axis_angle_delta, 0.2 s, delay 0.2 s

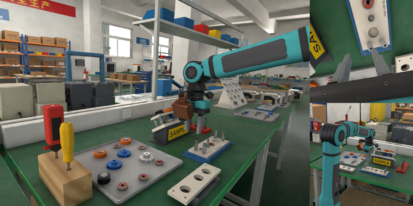R 612 -202 103, 0 -1 -100, -93 36 0, 44. Camera 500 513 340, 36 -91 -19, -93 -37 4

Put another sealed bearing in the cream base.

position: 9.7 5.0 -2.0; rotation: 0.33 -0.14 -0.93 1.7
